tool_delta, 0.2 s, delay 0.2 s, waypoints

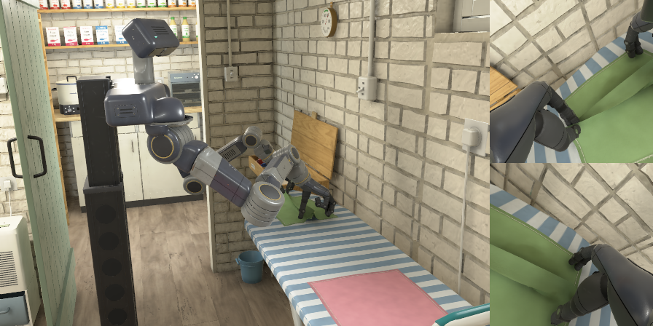R 219 585 1472, -3 100 0, 96 3 27, 81, tips 15 -5 125, 23 93 125, 7 89 124, -10 41 60, -22 40 54. L 138 559 1644, 4 99 -13, -98 1 -22, 0, tips 14 -33 123, 18 -46 124, 6 -49 122, -10 -43 56, -22 -42 51. Base. Camera 651, -1 26 96, 100 3 0

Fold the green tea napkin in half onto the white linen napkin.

R500501503502500500500t500500500i500500500m500502501r499500501l500500502 L500500499t503483494i502510496m500503498r500500500l501500500 B500500500
